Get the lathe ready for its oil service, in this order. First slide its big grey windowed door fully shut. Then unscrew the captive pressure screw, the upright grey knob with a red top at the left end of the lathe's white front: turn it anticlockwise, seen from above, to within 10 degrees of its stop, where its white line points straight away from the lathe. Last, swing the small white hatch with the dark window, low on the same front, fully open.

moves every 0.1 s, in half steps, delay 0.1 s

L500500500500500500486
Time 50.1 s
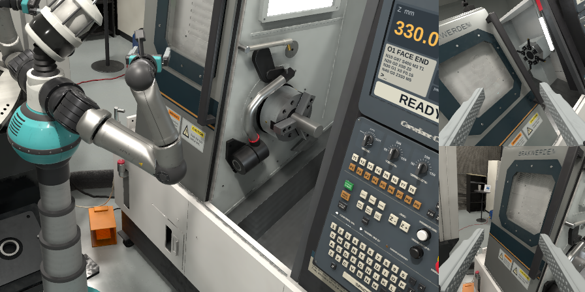C530 R461620585501506600600496499080e481681526 L386614658600507504501537407080e326674680

R507502507499504502500 L514490511501502503500
R521504519496508502500 L535478530502504511500
R533508531493512503500 L557476551502504516500
R539510539492516505500 L570482569499506516500
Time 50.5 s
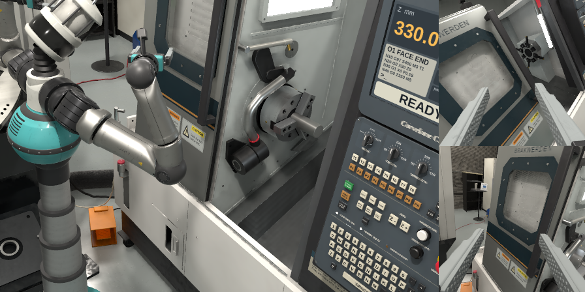C530 R464620588505508600600497495080e481681526 L391611662599512503498538408066e324670680

R540514545492518505500 L575496582496510517500
R541516551492520505500 L574514591494510517500
R539518554492520505500 L568532597491510513500
R535520556492518505500e506476502 L561546597489508510500
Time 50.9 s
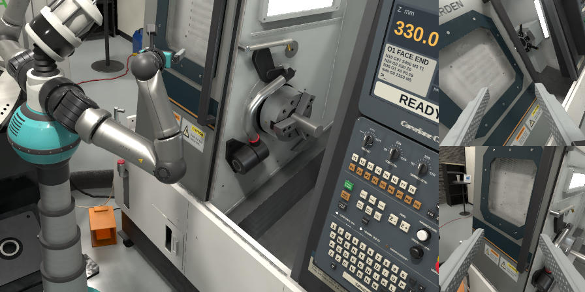C530 R473624598518515597598500482080e481678523 L407611680597525496487534407066e319659679

R532520557491518506500e512476508 L551558595487508506500
R530522557491520506500 L544566593486506503500
R527524558492520505500 L538574592487502499500
R522528557492518505500 L531580589489500495500
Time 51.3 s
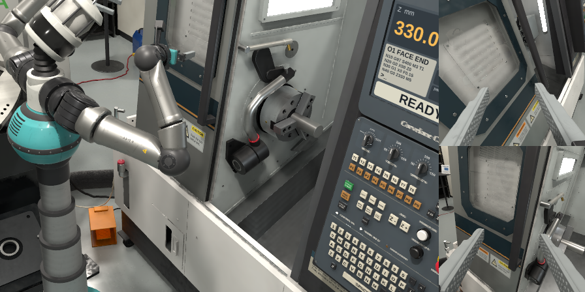C530 R480628611531522593595502468080e483672524 L418624701595528488481524405066e319652678

R519532555492518505500 L525586586490496493500
R517534554492518505500 L523594582493492493500
R513536554492518505500 L519598574494488494500
R511540553491520506500 L515604569494484494500
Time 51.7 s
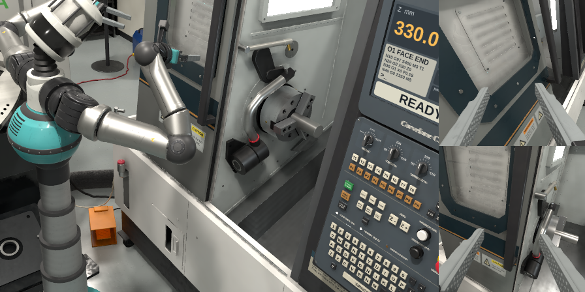C530 R484635623541529586590503456080e486669533 L423644719597524489485519403066e320650679

R511544550491520506500 L513610561495480497500
R512546548490522505500 L508616553494478498500
R513546546490522505500 L506618542493474500500
R513544546490522505500e500488555 L500622533489470502500
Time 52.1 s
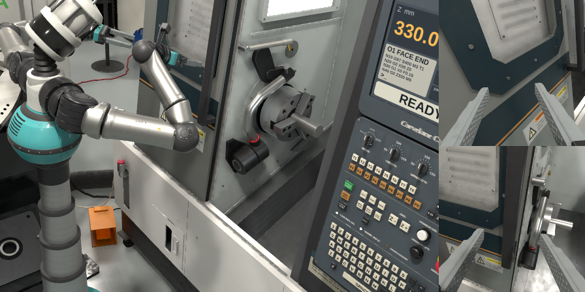C530 R487645633553537576581503442080e488668547 L426668731598521502499514401066e321651680

R514544548490522505500e502472542 L491624525482466505500
R517540547491522506500e501464539 L484622518477460506500e484542492
R523540546491520506500e499464535 L474620514469454504500e477548480
R527538546492516505500e499464528 L461612513461446501500
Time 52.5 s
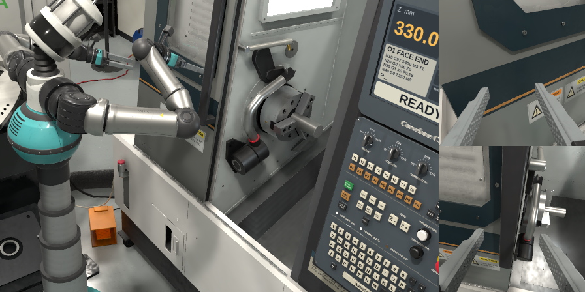C530 R491654644563545564571502429080e488663558 L424694736593526525525501403066e319659679

R532536547492514505500e497478531 L456594512454440497500
R534534543495512504500e493498533 L456574512453440491500
R535532542496508502500e494506524 L461560515450442485500
R535528535e496512514 L467546517451444480500
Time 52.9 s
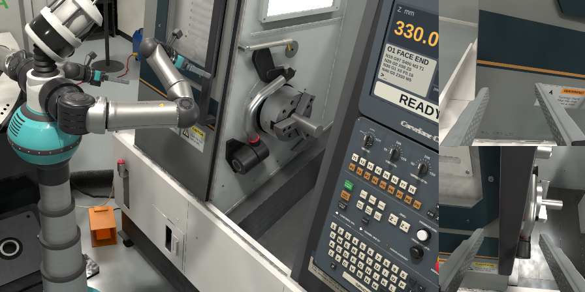C530 R498662654567550555563500422080e487659565 L414714739578535552562469428066e314669673

R532526528e496516509 L474540514452448478500
R528524523e497512508 L481536514458452477500
R523516520 L489524514464460479500
R521516516 L492520512469468482500
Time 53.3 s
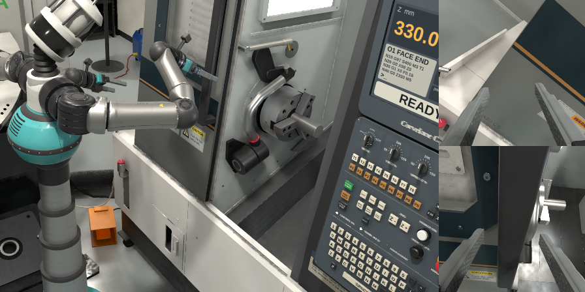C530 R504667660568550554562500422080e486661568 L409722742562543565573439470066e314680670

R514510511 L497510508480480487500
L498506503
hold
hold
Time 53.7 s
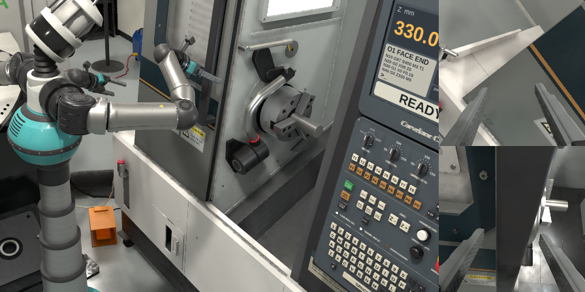C530 R507669662568550554563500422080e486662568 L408724743558547567571431487066e316684669

R500500500500500500460
R500500500500500500460
R500500500500500500460
R500500500500500500460
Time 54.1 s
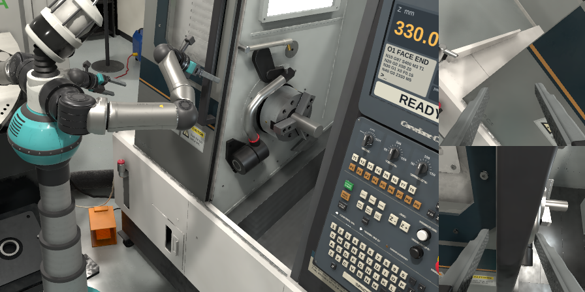C530 R507669662568550554563500422061e486662568 L408724744558547567571431486066e316684670

R500500500500500500460
R500500500500500500460
R500500500500500500460
hold
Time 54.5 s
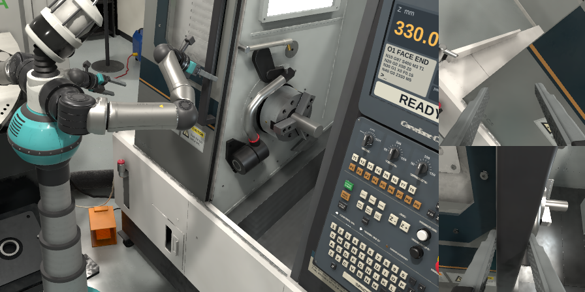C530 R507669662568550554563500422040e486662568 L408724743558547567571431486066e316684670

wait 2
R504500493 L498504503493492493500
R509500487 L497510508487484487500
R509500482 L497510508483478482500
R512500477 L498510506481474478500
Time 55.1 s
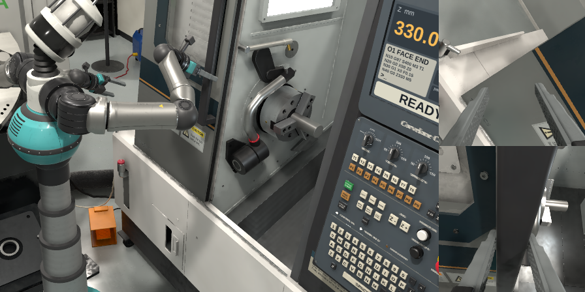C530 R507669662568550554563500422040e486662568 L408725745556547568567426496066e317687669

R516500475 L497510508478470476500
R519500471 L496510509476468475500
R522500466 L499508509474468474500
R526500460 L500508507474468474500
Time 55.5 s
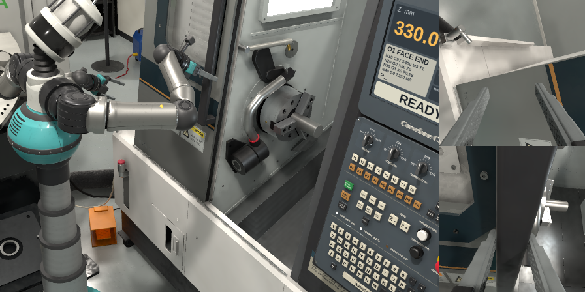C530 R507669661568549555563500422040e486662567 L407728748549550571550417523066e321696666

R532500454 L498508506474468474500
R534500451 L497506505471468474500
R537500447 L498504506471470474500
R539500444 L497506508471470474500
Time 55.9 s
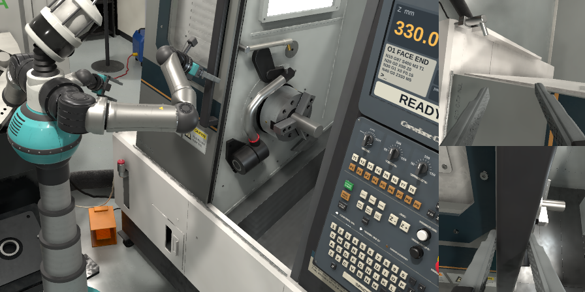C530 R510669658568549555563500422040e487663564 L406731751543556571524417550066e327703664

R540500442 L496506507471472474500
R542500439 L496504507471472474500
R547500435 L493504507469472475500
R550500430 L493504507469474475500
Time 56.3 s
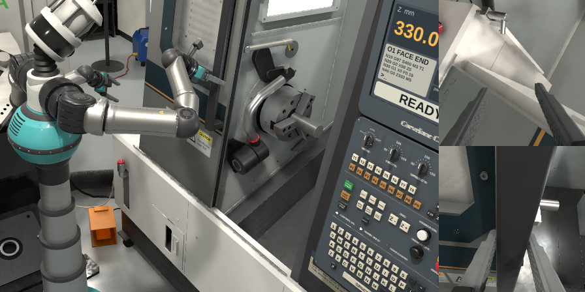C530 R515669652567549555563501423040e488663557 L405733754540563567496429570066e333706665

R553500425 L491504506467474474500
R557500420 L491506506466474475500
R561500418 L490504505465476477500
R563500414 L485504505465478477500
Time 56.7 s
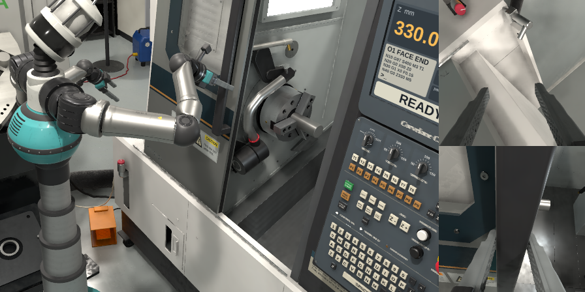C530 R522669643567549556564501423040e488664547 L402735757541571557469452582066e338706667

R564500413497504501500 L483504504465480477500
R564500413e490488431 L483504504466484478500
R564500413 L484502502470488480500e518484516
R564500413 L484502499474492485500e516486515
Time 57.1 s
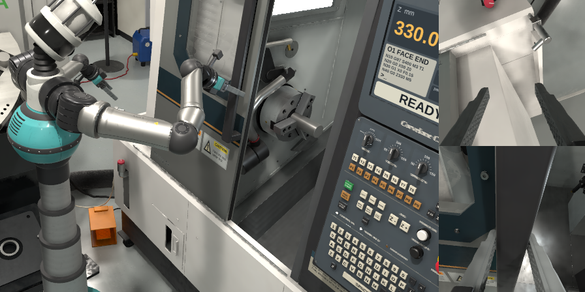C530 R531669632567549556564501423040e487664535 L398737759547577543452481586066e342703671

R564500413 L486504496477494488500
R562500412 L488498497483496489500
R562500412 L493498493490498493500
R562502412
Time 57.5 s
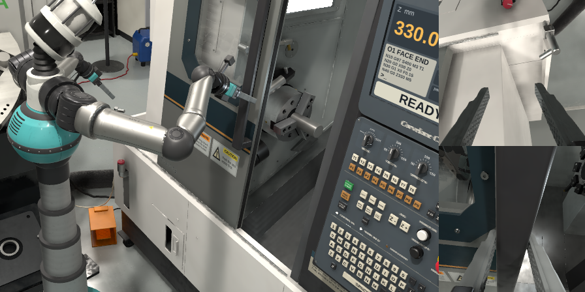C530 R540669620566549556564501423040e485663525 L395738760553579532448500585066e345700674

R562502412
R563502410
R563502410 L503496495
R564502408
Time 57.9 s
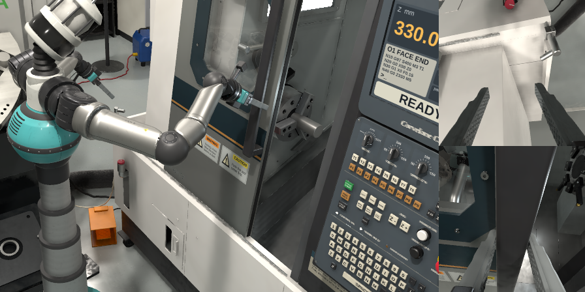C530 R548669609566550556564501423040e482662518 L394738760553579532447501585066e345700674

R564502408
R564502408
R564502408
R563502410
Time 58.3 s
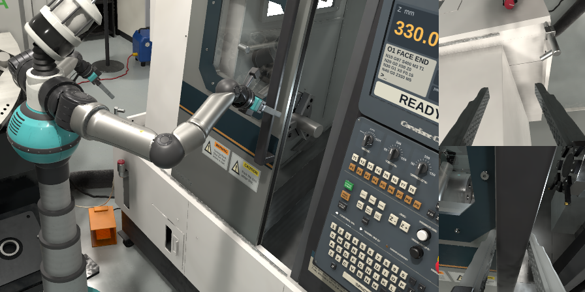C530 R558669598566550556564501423040e479661513 L394738760553579532447501585066e345700674

R563502410
R563502410
R563502410
R563502410
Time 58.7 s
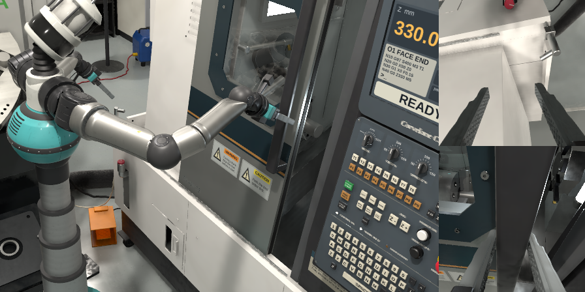C530 R567669587566550556564501423040e478660511 L394738760553579532447501585066e345700674

R563502410
R562502412
R560502415
R557502420
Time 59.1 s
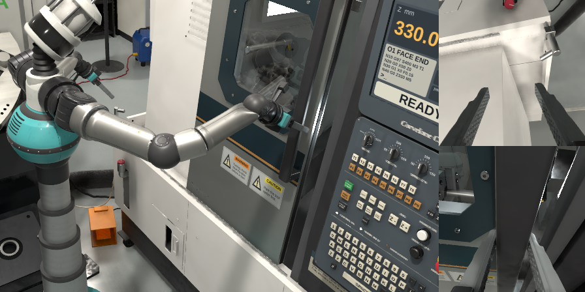C530 R576669575566550556564501423040e479660511 L394738760553579532447501585066e345700674

R548502429
R540502438
R532502451
R524502459
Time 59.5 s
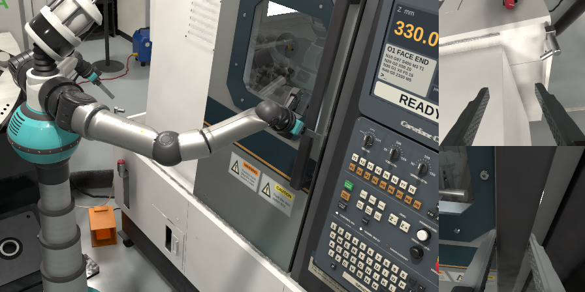C530 R583669566567550555563501423040e481659515 L395738759553579532447500585066e345700674

hold
hold
hold
hold
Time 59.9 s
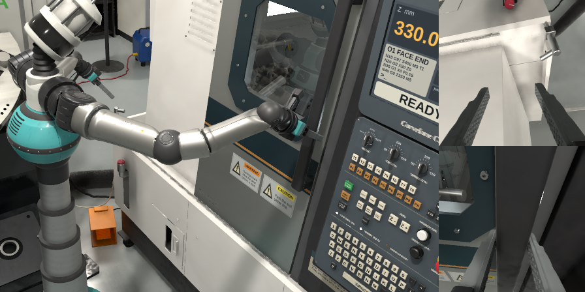C530 R583669566567550555563501423040e481659516 L394738759553579532447500585066e345700674

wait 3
L507496493
hold
L504496493
hold
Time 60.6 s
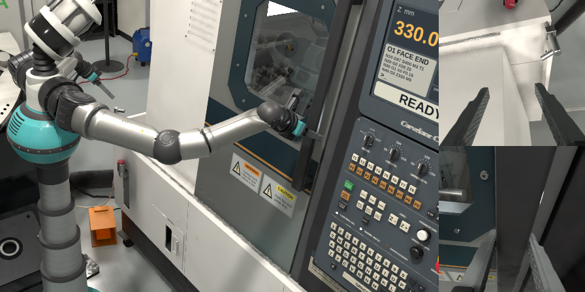C530 R583669566567550555563501423040e481659516 L395738759553579532447501585066e345700674

hold
R512502474500502500540 L505496496
R508502481
R500500486
R483494496
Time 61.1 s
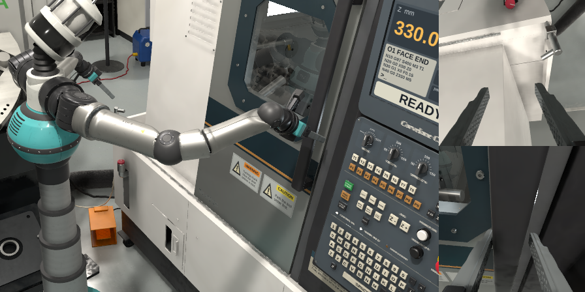C530 R584669564567550554563501422055e481659516 L395737759553579532447500585066e345700674

R464478489
R449468469497500501500
R429470452496506507500
R412484455492510516500
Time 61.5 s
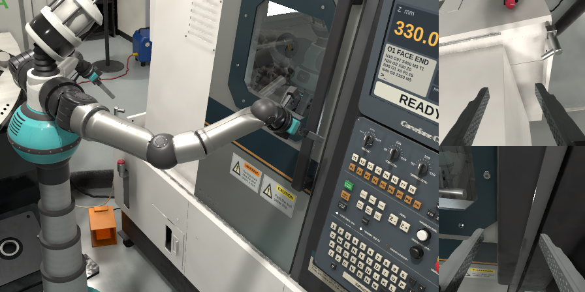C530 R578665560568550554562500422080e477658508 L395737759553579532447500585066e345700674

R404508471486514525500
R407530485480520530500
R413542491479522532500
R419540493482520531500
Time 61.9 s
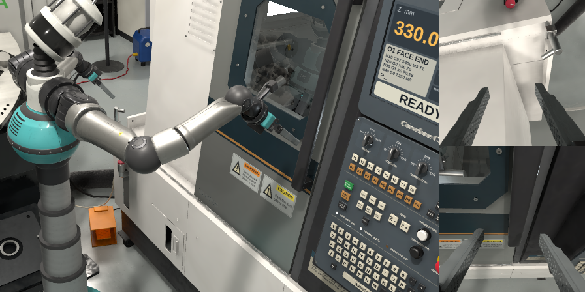C530 R558666554564565541553501415080e467653496 L395737758553579532447500585066e345700674

R431534493484518528500
R443528496486514522500
R468516498491508513500
R490506501
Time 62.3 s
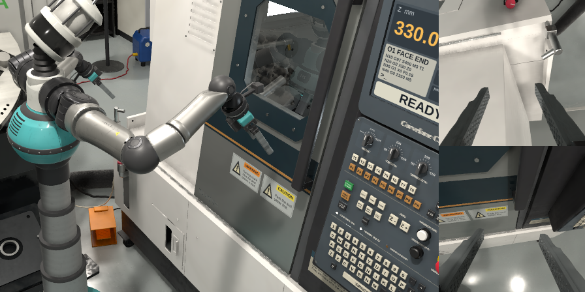C530 R543673552554580525541500409080e466652495 L395737758553579532447500585066e345700674

hold
hold
R500500500
hold
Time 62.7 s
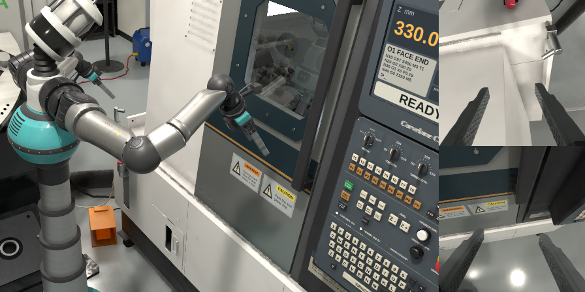C530 R542674552553582523540500408080e466653495 L395737758553579532447500585066e345700674

L499500502
L498502503
L498502503
hold
hold
